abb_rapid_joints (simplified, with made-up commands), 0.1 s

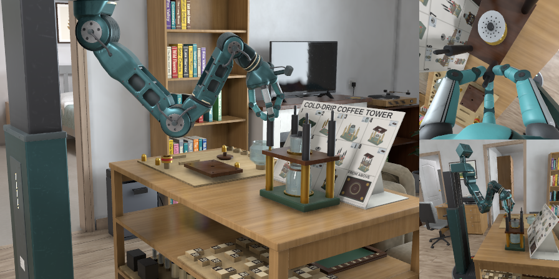R joints 41 36 116 26 -100 160, 494 -283 1073, 25 -10 -96, -96 8 -26, 16, tips 0 -15 152, 14 8 152, -15 9 152. Torso joints 681. Base. Camera -503 -1444 1273, 55 82 -18, 83 -56 -1
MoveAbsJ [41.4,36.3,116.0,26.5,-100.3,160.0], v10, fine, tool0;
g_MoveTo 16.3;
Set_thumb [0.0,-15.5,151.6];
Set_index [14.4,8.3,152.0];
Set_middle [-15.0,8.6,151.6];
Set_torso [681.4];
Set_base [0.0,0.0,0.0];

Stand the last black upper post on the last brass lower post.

MoveAbsJ [41.4,35.2,116.0,26.4,-99.4,159.6], v50, fine, tool0;
g_MoveTo 1.6;
Set_thumb [0.0,-1.4,144.6];
Set_index [-7.6,-0.7,139.8];
Set_middle [7.0,-1.4,137.6];
